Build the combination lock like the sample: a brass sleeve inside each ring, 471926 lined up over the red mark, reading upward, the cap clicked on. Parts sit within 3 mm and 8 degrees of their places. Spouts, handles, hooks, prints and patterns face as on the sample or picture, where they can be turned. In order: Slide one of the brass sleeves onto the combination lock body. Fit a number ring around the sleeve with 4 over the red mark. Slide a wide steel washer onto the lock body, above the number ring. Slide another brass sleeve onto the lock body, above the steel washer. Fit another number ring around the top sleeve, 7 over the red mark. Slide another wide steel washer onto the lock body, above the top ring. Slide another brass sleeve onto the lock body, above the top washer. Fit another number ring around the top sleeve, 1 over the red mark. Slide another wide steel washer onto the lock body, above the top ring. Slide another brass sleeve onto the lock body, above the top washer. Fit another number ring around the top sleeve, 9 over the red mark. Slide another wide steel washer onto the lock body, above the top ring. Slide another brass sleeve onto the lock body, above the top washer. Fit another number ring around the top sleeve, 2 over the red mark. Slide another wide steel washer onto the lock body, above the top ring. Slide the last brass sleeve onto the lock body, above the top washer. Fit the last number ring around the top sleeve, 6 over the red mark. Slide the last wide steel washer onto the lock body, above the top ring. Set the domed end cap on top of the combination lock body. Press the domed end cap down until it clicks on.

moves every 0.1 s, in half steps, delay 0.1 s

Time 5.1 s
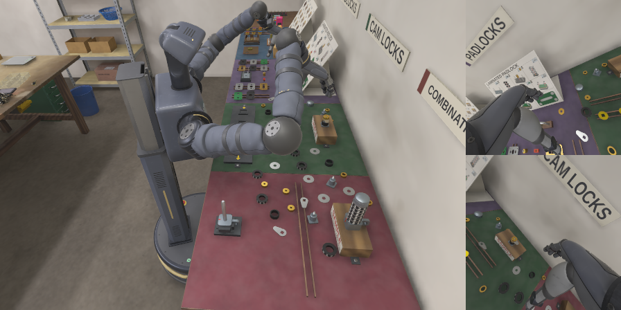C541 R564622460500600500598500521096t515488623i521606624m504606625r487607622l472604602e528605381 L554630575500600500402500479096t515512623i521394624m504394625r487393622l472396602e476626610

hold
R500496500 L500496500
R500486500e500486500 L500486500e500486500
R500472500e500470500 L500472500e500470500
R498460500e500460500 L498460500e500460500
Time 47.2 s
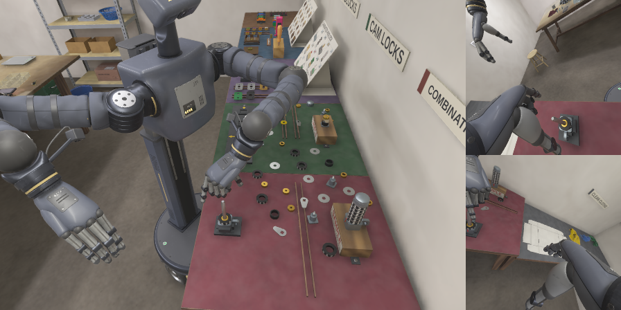C541 R427622327500600500585500447096t515488623i521606624m504606625r487607622l472604602e345585388 L488648375499600500588500548072t515512623i515394623m506456575r490460566l479461560e547606454

L516504505500496500500t500491502i500510502
L535512510503490501500t500484501i500518499
L555518517503484501500t500485499i500516496
L571522520501478502500t500489495i500513488
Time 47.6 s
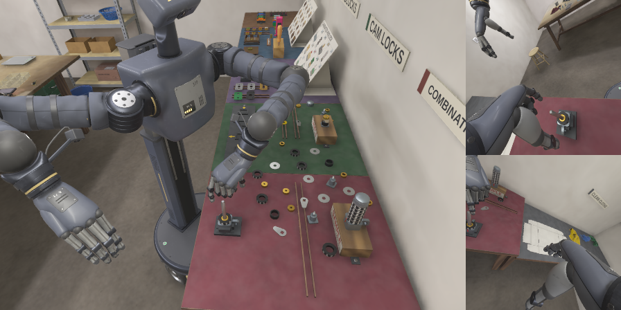C541 R427622327500600500585500447096t515488623i521606624m504606625r487607622l472604602e345585388 L493650377499600502585500553053t515500625i515409624m506456574r490460566l479461560e549607456

L584526524501474502500t500490489i501511485e542508559
L591530528503472501500t501489485i500504493e540504560
Re500504500 L593532529503470501500t500496491i501503495e536508562
L592532527501470502500t500496493i500502497e531516561
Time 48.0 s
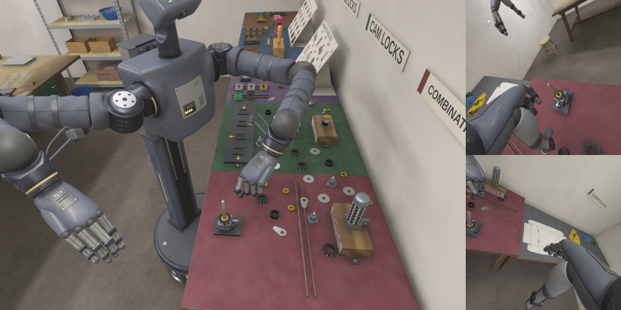C541 R428623327500600500585500447096t515488623i521606624m504606625r487607622l472604602e345585388 L512656382498600502572500569032t516486611i515421611m506456574r490460566l479461560e558608468

L594530526501470502500t500495500i501506498m500500499r500500499l500500499e528510562
L595532528503470501500t500498498i500500499m501500500r500499500l501500500
L594530526503470501500m500500501
L592532527501470502500t500501498m500500501
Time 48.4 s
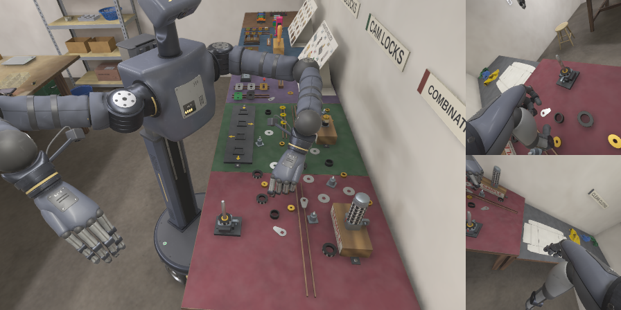C541 R428622327500600500585500447096t515488623i521606624m504606625r487607622l472604602e345585388 L533663388496600503554500584027t516483608i516424608m507456574r490460566l479461560e564611482

L593532529501472502500
L593532529501472502500e510508543
L592532527501470502500
L590534526501470502500
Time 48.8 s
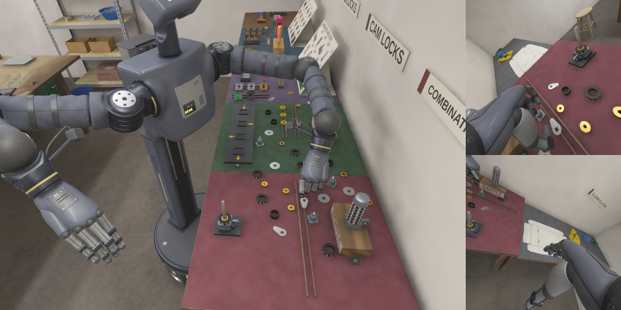C541 R428622327500600500585500447096t515488623i521606624m504606625r487607622l472604602e345585388 L553670394493600502534500594029t516483607i516423608m506456575r490459566l479461560e567615493

L579540523501476502500
L567544518500480500500
L546542513500484500500
L527536508500490500500
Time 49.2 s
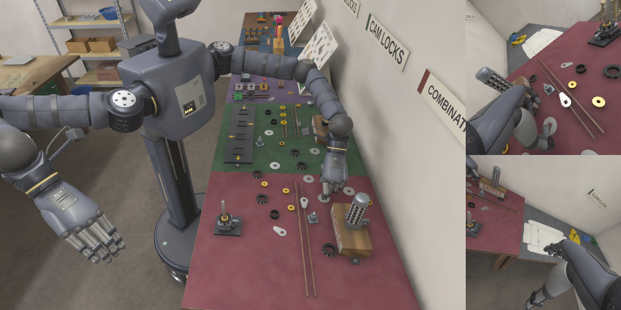C541 R428622327500600500585500447096t515488623i521606624m504606625r487607622l472604602e345585388 L570679399491600502516500599029t516483607i516423608m506456575r490459566l479461560e567619499

L514524504
L504512500
L500506500
hold
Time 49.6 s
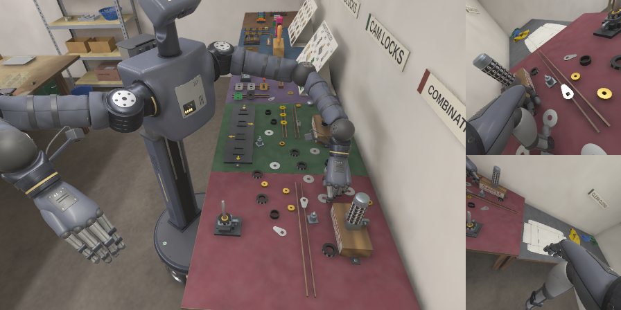C541 R427622327500600500585500447096t515488623i521606624m504606625r487607622l472604602e345585388 L573684400491600501513500599029t516483607i516423608m506456575r490459566l479461560e567622499

hold
hold
L500512500
L501526502e499504498
L501528502e498508496
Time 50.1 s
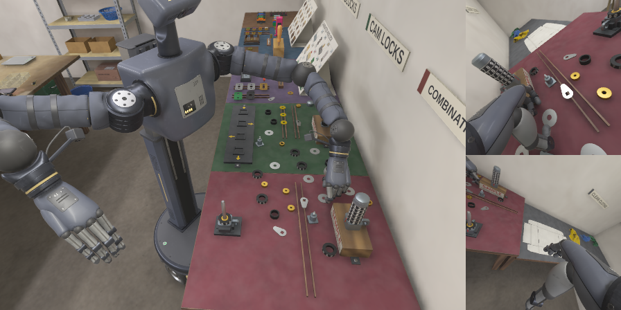C541 R427622327500600500585500447096t515488623i521606624m504606625r487607622l472604602e345585388 L573685400491600501514500599029t516483607i516423608m506456575r490459566l479461560e567623499

L502522499
L500518500
L500516500
hold
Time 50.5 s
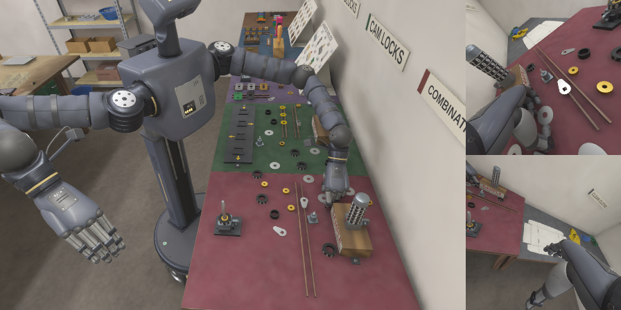C541 R428622327500600500585500447096t515488623i521606624m504606625r487607622l472604602e345585388 L573691400491600501514500599029t516483607i516423608m506456575r490459566l479461560e566625498

hold
hold
Lt501495500i501508500
Li501510500
Lt501495500i501505500
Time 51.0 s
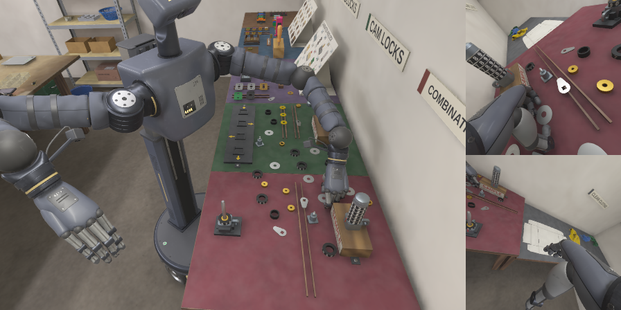C541 R427622327500600500585500447096t515488623i521606624m504606625r487607622l472604602e345585388 L573691400491600501514500599027t516483607i516424608m506456575r490459566l479461560e566625498

Li500503500
Lt500500499m500500499
Lt500498499i501505498m500500497r500500498l500500498
Lt500494498i501508497r500500497l500500497
Lm500500497
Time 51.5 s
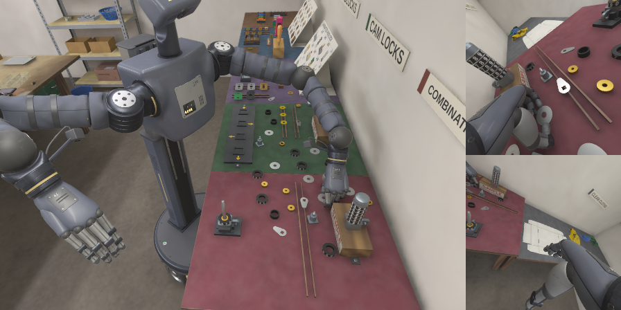C541 R427622327500600500585500447096t515488623i521606624m504606625r487607622l472604602e345585388 L573692400491600501514500599021t517480607i517431608m506456573r490459566l479461559e566625498

Lt500492498i502510497m500500497r500500497l501500497
Lm500500497r500500497
Lm500500497l500500498
Lm500500497r499500497l500500498
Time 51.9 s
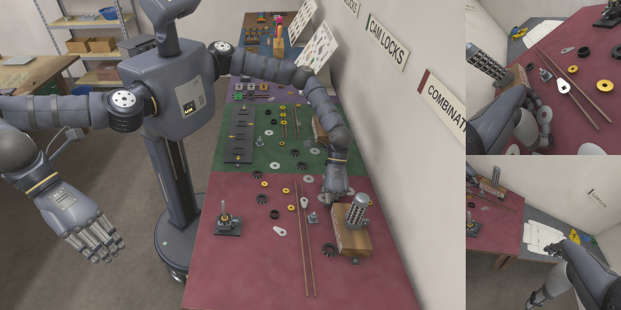C541 R427622327500600500585500447096t515488623i521606624m504606625r487607622l472604602e345585388 L573691400491600501514500599021t517479607i517430608m506456569r491460562l480461556e566625498

hold
L501498502m500500497r500499497l500499498
L500492500
L497480499t500492497m500500497r500499498l500499498
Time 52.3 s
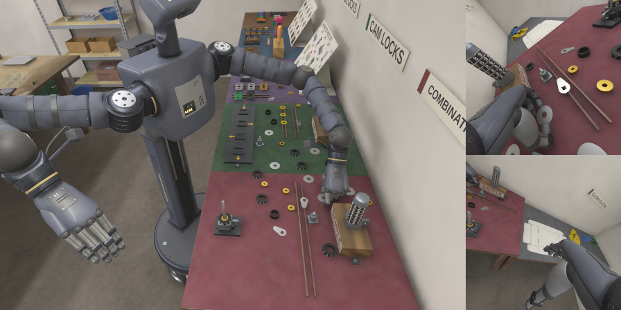C541 R427622327500600500585500447096t515488623i521606624m504606625r487607622l472604602e345585388 L573691400491600501514500599021t517479607i518430608m506456566r490460559l479460553e566625498

L496466500
L484452495
L462442489m500499499r500499499l500499499
L440442483e506458494
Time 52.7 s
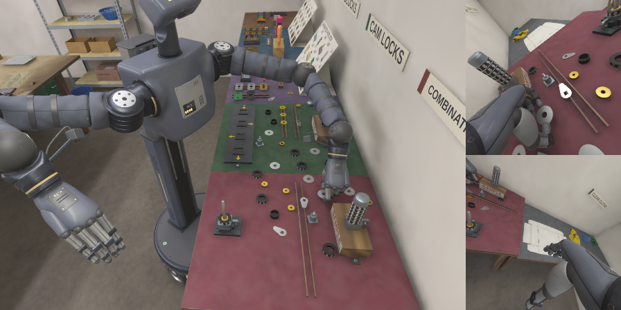C541 R428622327500600500585500447096t515488623i521606624m504606625r487607622l472604602e345585388 L571684400491600501514500599021t517479607i517430608m506456563r490459557l479459552e567622499

L423444476
L412450473
L405460472
L405464472501500502500
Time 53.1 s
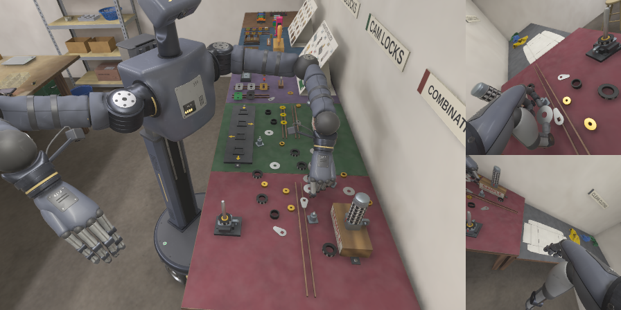C541 R427622327500600500585500447096t515488623i521606624m504606625r487607622l472604602e345585388 L555672395492600501514500599021t517479607i517430608m506455563r490458556l478459551e568613496

L404464471e491470455
L404466471e488468454
L402466472e485472449
L402466472e481476444
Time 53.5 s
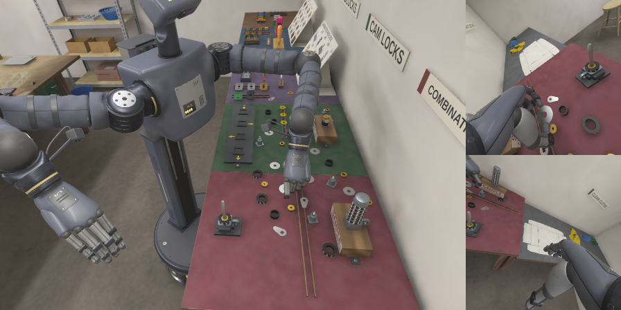C541 R428622327500600500585500447096t515488623i521606624m504606625r487607622l472604602e345585388 L534664388491600502514500599021t517479607i517430608m506455563r490458556l478459551e566607487

L404466471e477476442
L405466472e473472442
L405464472
L408466473
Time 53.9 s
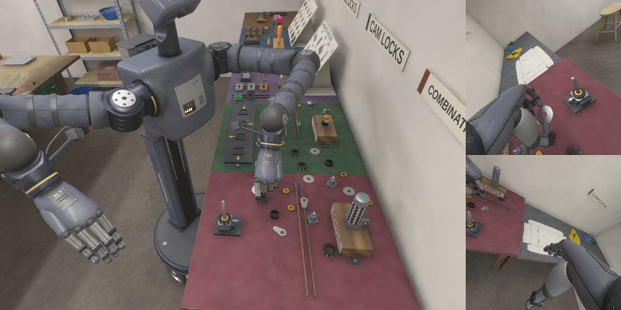C541 R428622327500600500585500447096t515488623i521606624m504606625r487607622l472604602e345585388 L512657382491600502514500599021t517479607i517430609m506455563r490458556l478459551e560601474

L416468476
L432476480498500501500
L448480485
L466488489
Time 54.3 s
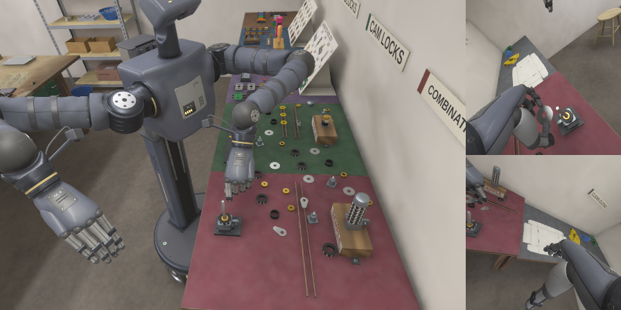C541 R427622327500600500585500447096t515488623i521606624m504606625r487607622l472604602e345585388 L493650376491600501514500599021t517479607i517430609m506455563r490458556l478459551e553597462

L481492494
L492496498
L497498499
hold
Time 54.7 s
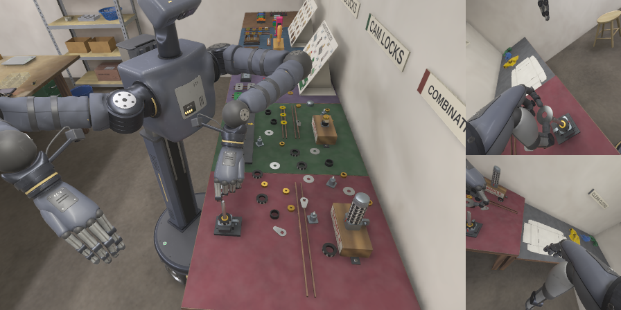C541 R427622327500600500585500447096t515488623i521606624m504606625r487607622l472604602e345585388 L488648375491600501514500599021t517479607i517430609m506455563r490458556l478459551e550596459

hold
L502516499509500500500e492498490
L503532496515502499500e489506483
L501540497e490512485
L500540500504500500500e496516493
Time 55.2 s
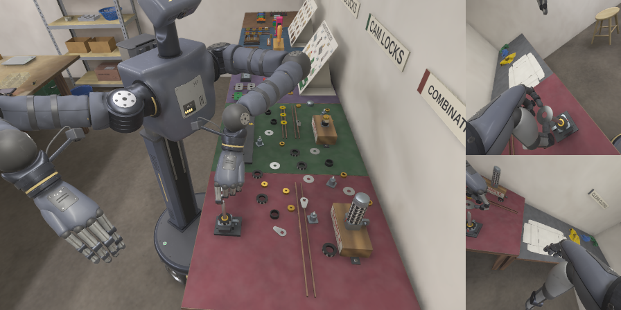C541 R427622327500600500585500447096t515488623i521606624m504606625r487607622l472604602e345585388 L488651374491599507514495599021t517479607i517430609m506455563r490458556l478459551e548596457

L501530502
L501520502
L500516500
L500514500
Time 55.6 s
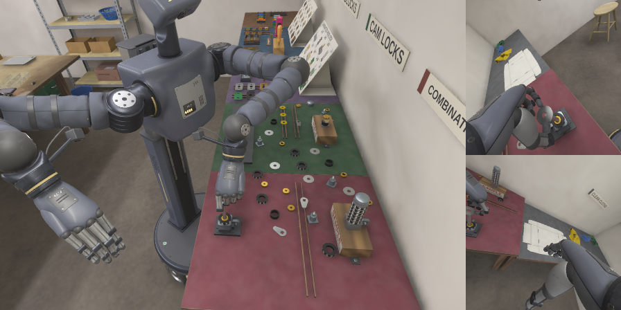C541 R427622327500600500585500447096t515488623i521606624m504606625r487607622l472604602e345585388 L488658374491599509514493599021t517479607i517430609m506455563r490458556l478459551e548599456

L500514500
L501516502
L501528502
L500542500
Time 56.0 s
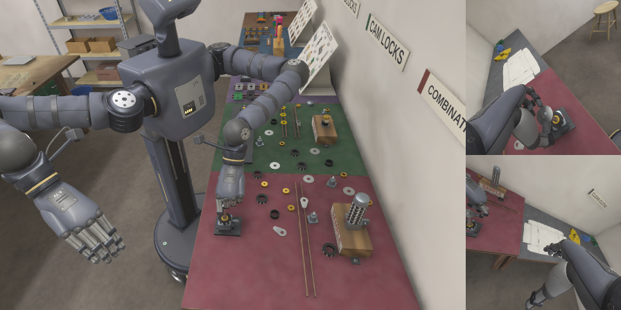C541 R427622327500600500585500447096t515488623i521606624m504606625r487607622l472604602e345585388 L488662374491599509514492599021t517479607i517430609m506455563r490458556l478459551e548601456

L500550500
L500550500
L500544500
L499538503
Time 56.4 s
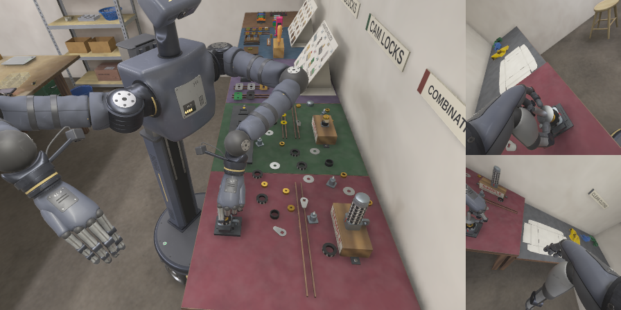C541 R428622327500600500585500447096t515488623i521606624m504606625r487607622l472604602e345585388 L488672374491599509514492599021t517479607i518430609m506455563r490458556l478459551e548608455

L498524501e500506500
Re500500500 L500512500
L500504500
hold
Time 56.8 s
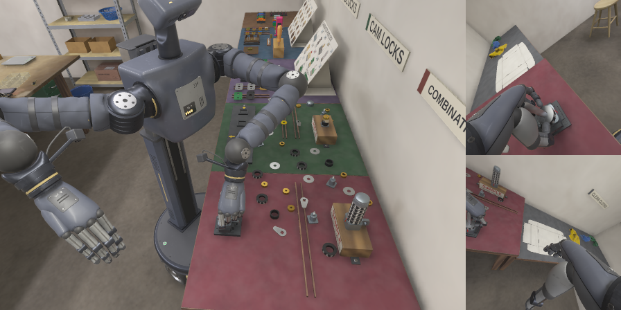C541 R428622327500600500585500447096t515488623i521606624m504606625r487607622l472604602e345586388 L488678374491599509514492599021t517479607i517430609m506455563r490458556l478459551e547610454

hold
hold
L500498500t500495498i501508497r500499500
L500496500t500498499i500503499
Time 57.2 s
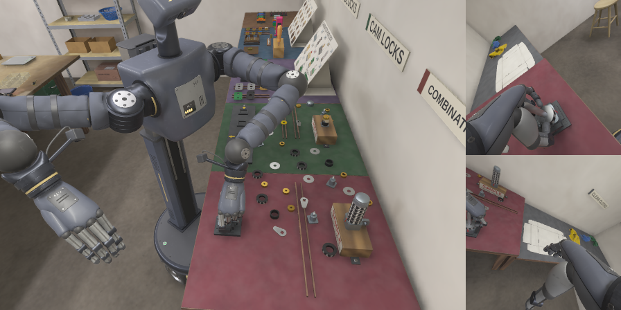C541 R428622327500600500585500447096t515488623i521606624m504606625r487607622l472604602e345585388 L488678374491599509514493599021t517479607i517430609m506455563r490458556l478459551e547610454

L501492502t500501500i500499500r500501500
L501488502t500502500i500498500r500501500
L500478500t499504500i500496500
L500464500t499505500i499492499m500501504r500501502l500501502
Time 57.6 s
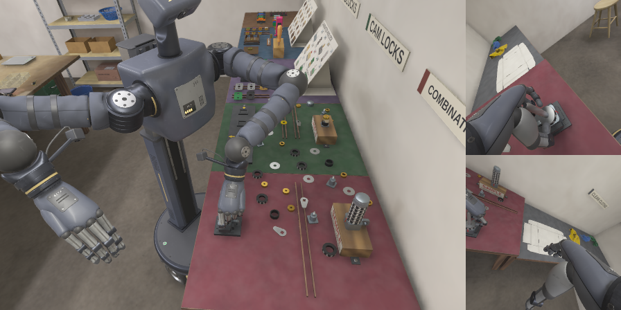C541 R427622327500600500585500447096t515488623i521606624m504606625r487607622l472604602e345585388 L488676374491599509514493599023t517480607i517429609m506455563r491458556l478459551e547609455

L500446500t499503500i499494499m500502507r500501506l500502505
L500432500i499497499m500501508l500501504
L501428502m500500506
L501434502m500499504r499500502l501501503
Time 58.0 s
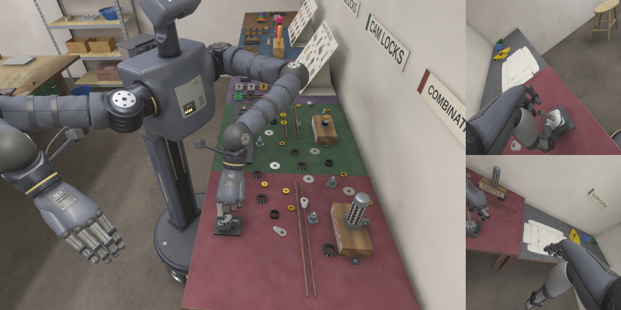C541 R427622327500600500585500447096t515488623i521606624m504606625r487607622l472604602e345585388 L488664374491599509514493599029t516484607i516423608m506457570r491459562l478460555e548603455

L500446500t500500499m500500503r499500502
L500460500m500500502r500500502l501501503
L500478500r500500502
Lr500500502
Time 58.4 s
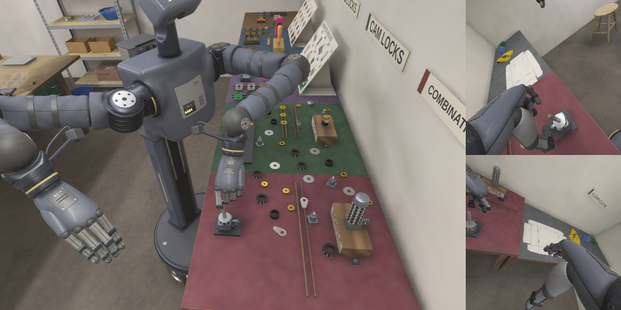C541 R427622327500600500585500447096t515488623i521606624m504606625r487607622l472604602e345585388 L488653374491599509514493599029t516484607i516423608m506457574r490459564l479461558e548597456

Ll500500501
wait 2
Lt501502504i500497506m500500505
Lt503509512i501488514m499495523
Lt500518516i504479515m498472543
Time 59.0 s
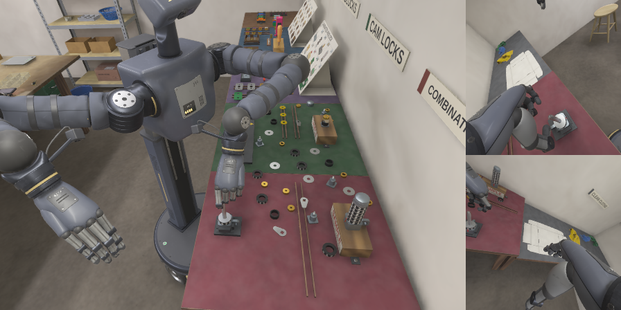C541 R427622327500600500585500447096t515488623i521606624m504606625r487607622l472604602e345585388 L488653374491599509514493599030t516484608i516422609m506457575r490459566l479461559e548597456

Lt498524511i506479509m499448542
Lt499518505i505489504m500446525
Lt500510500i504497501m502467506
Lt499504499i502498500m502484500
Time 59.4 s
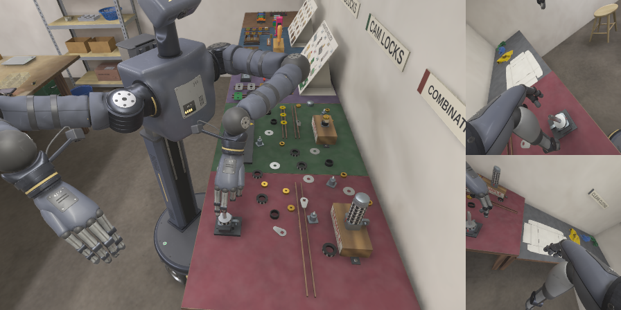C541 R427622327500600500585500447096t515488623i521606624m504606625r487607622l472604602e345585388 L488653374491599509514493599091t516509624i521397625m505409625r490459566l479461559e548597456

hold
Lt499501500i501498499
hold
Lt500495501i500502501m500502500
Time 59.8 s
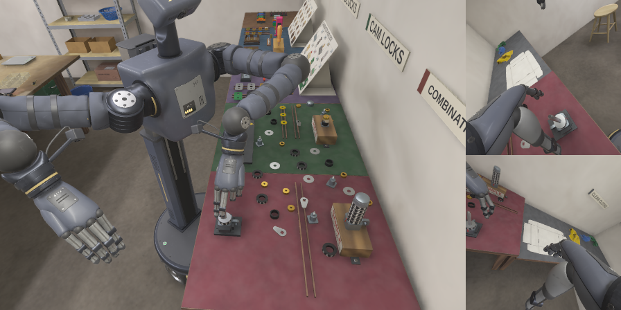C541 R427622327500600500585500447096t515488623i521606624m504606625r487607622l472604602e345585388 L488653374491599509514493599096t515513623i523395625m506394625r490459566l479461559e548597456

L506490503t500487502i500508500m500510500
L516478507t500486501i500510500m500512500
L536480519497500499500t500489500i500510499m500512500e521482530
L559494529t500494500i500510499m500512500
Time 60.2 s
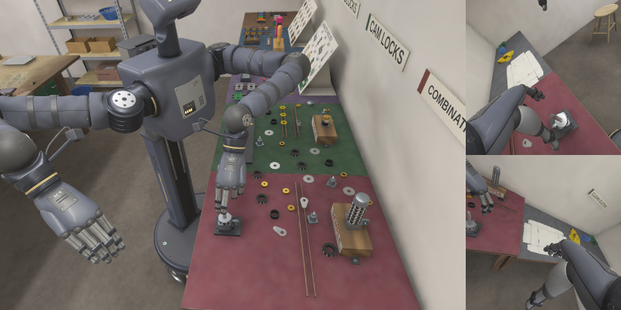C541 R427622327500600500585500447096t515488623i521606624m504606625r487607622l472604602e345585388 L490650375491599509514493599084t515503624i523405626m506402625r490459566l479461559e549596458

L578508537499500498500i500511500m500512500
L587516541499500498500t500497498i500513500m500512500
L589518542499500498500t500490499i500513500m500512500
L588520543499500498500t500488500i500511500m500512500
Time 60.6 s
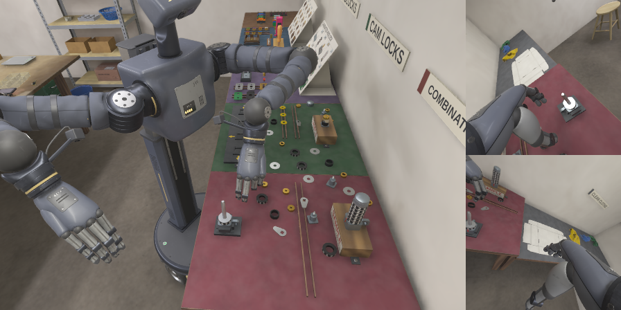C541 R428622327500600500585500447096t515488623i521606624m504606625r487607622l472604602e345585388 L506651383492599507514494599062t515495624i523419625m506418625r490459566l479461559e558597470

L588520543498500496500t500488500i500505500m500505500e532510574
L588518543t500489500i500503500m500505500
L588518543499500498500t500496499i500503499m500503499
L589520542499500498500t500501500i500501500m500501500
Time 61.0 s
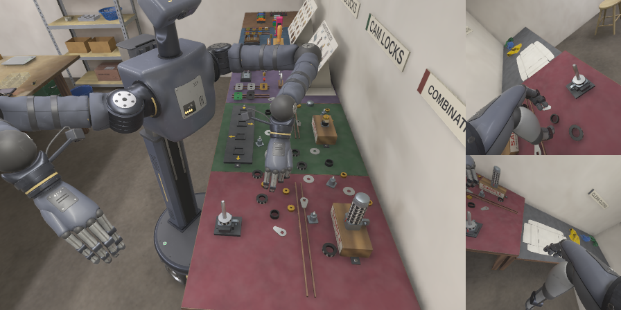C541 R427622327500600500585500447096t515488623i521606624m504606625r487607622l472604602e345585388 L526655392494600505514495599037t515481624i523429625m506428625r490459566l479461559e565600486

L589520542498500496500t500499500m500501500
L588518540t501482497i499507499m500508498r500500498l500499499e509514559
L588518540499500498500t500496500i501500500m500501500r500501500l500499500e507512558
L588520543499500498500i500498501e503516555
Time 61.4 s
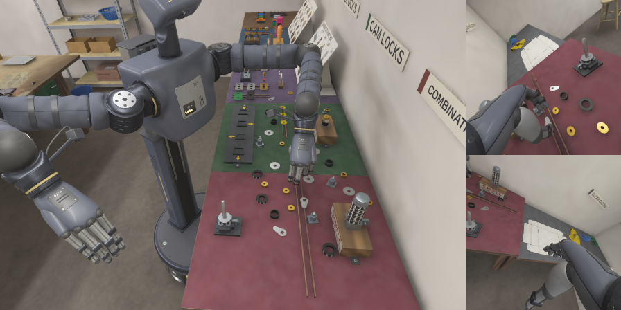C541 R428622327500600500585500447096t515488623i521606624m504606625r487607622l472604602e345585388 L546660401496600504514497599028t515475624i523432625m506432625r490459565l479461559e568605501

L589520542498500496500r500500501e502516549
L589518542i500499500e500514546
L588518540497500499500
L588518540496500497500
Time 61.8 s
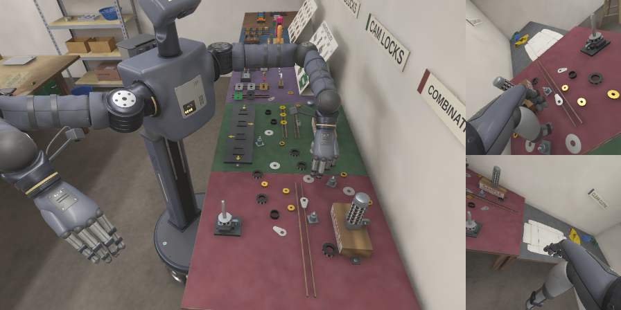C541 R428622327500600500585500447096t515488623i521606624m504606625r487607622l472604602e345585388 L565664411497600503514498599030t515476624i523430626m506431625r490460566l478460559e569608512

L588520543
L588522543499500498500
L579530536498500496500
L567538531e499516503
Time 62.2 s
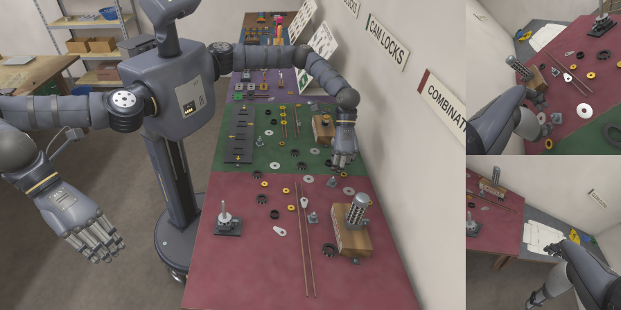C541 R427622327500600500585500447096t515488623i521606624m504606625r487607622l472604602e345585388 L585668420498600501514499599030t515476624i524431625m506431625r490460566l478460559e568613518

L547540522
L527536512
L513528507
L506516503
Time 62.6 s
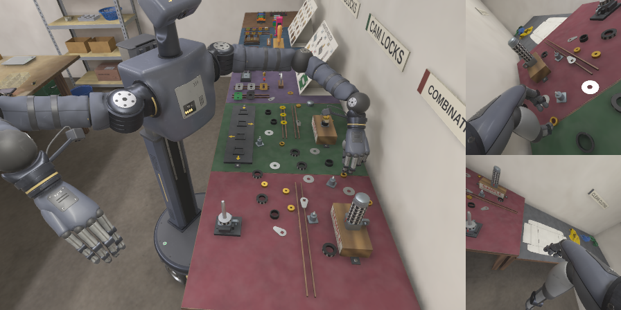C541 R428622327500600500585500447096t515488623i521606624m504606625r487607622l472604602e345585388 L596677425499600500514500599030t515476624i524431625m506431625r490460566l478460559e568617518

L503508501
hold
hold
L498512501
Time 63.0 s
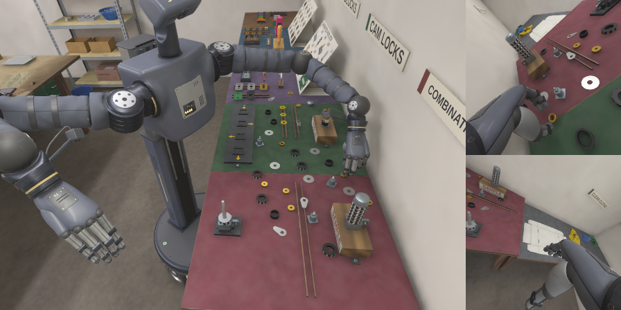C541 R427622327500600500585500447096t515488623i521606624m504606625r487607622l472604602e345585388 L597679426500600500514500599030t515476624i524431625m506431625r490460566l478460559e568618518

L498526501
L500530500
L500524500
L500518500
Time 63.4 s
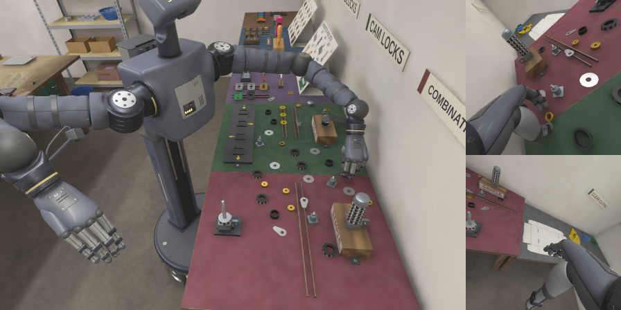C541 R427622327500600500585500447096t515488623i521606624m504606625r487607622l472604602e345585388 L597684426500600500514500599030t515476624i524431625m506431625r490460566l478460559e567621518

L500514500
hold
hold
hold
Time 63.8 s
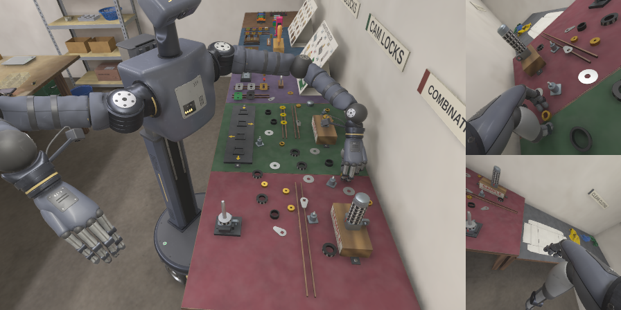C541 R427622327500600500585500447096t515488623i521606624m504606625r487607622l472604602e345585388 L597687426500600500514500599030t515476624i524431625m506431625r490460566l478460559e567622517

Lt500492500i500508500m500508500
L500502500t500498500i500502500m500501500
Lt500494499i500502499m500502499r500500499l500500499
Lt501490498i499504499m500504499r500500497l500500497
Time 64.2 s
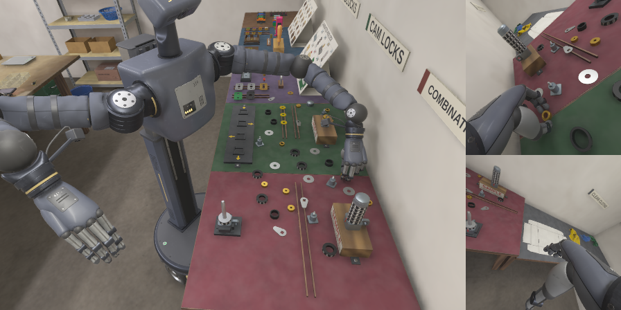C541 R427622327500600500585500447096t515488623i521606624m504606625r487607622l472604602e345585388 L597687426500600500514500599023t515472624i524435625m506434625r490460566l478460559e567622517

Lt501489498i499506499m500506499l501500497
Lr500500497
Lt500493498i500505499m500504499r500500497l501499498
Ll501500498
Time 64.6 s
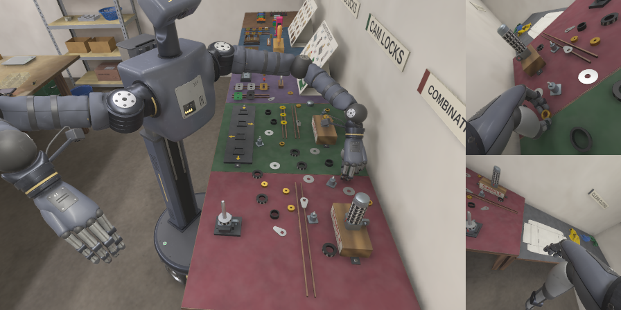C541 R427622327500600500585500447096t515488623i521606624m504606625r487607622l472604602e345585388 L597687426500600500514500599015t516467623i523437625m506437625r490460562l479460556e567622517

Lt500492498m500504499r500500497l500500498
L501498502l500500498
L501490502i499504499m499505498r500499497l500500498
L500478500
L496466497t501492498i499505499r500499498l500499498
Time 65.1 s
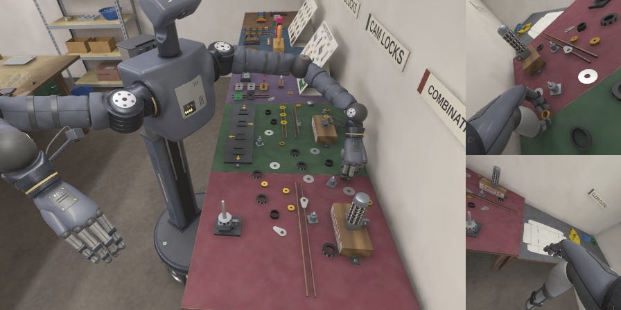C541 R428622327500600500585500447096t515488623i521606624m504606625r487607622l472604602e345585388 L597686426500600500514500599014t515466623i524437625m506437625r490460559l479460553e567622517

L485452494e504470507
L470440487
L451438477r499499499l500499499
L432446467
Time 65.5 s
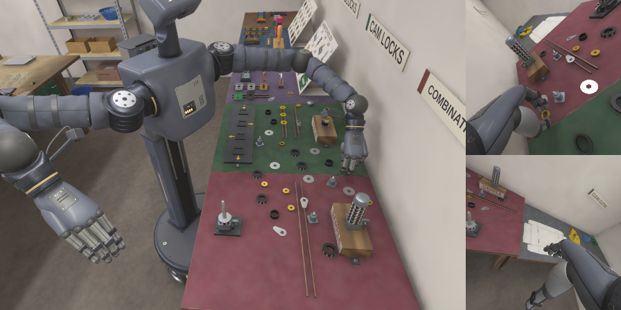C541 R428622327500600500585500447096t515488623i521606624m504606625r487607622l472604602e345585388 L594676424500600500514500599014t515466624i524438625m506438625r490459557l478459551e568616519

L420456462
L412468460e503474485
L408474457e503474480
L408476457e502478471
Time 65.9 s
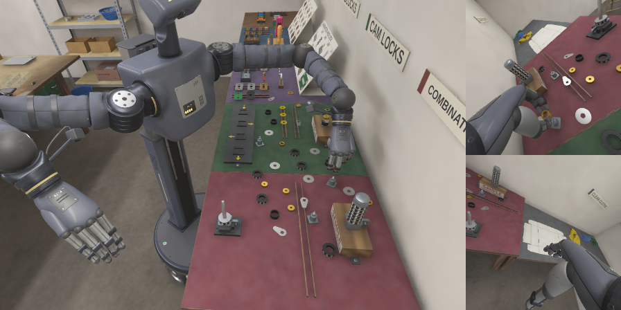C541 R428622327500600500585500447096t515488623i521606624m504606625r487607622l472604602e345585388 L577666416500600500514500599014t516466624i524438625m506438625r490458556l478458551e569610517

L408478457e502480462
L410476456
L411476458
L409478459
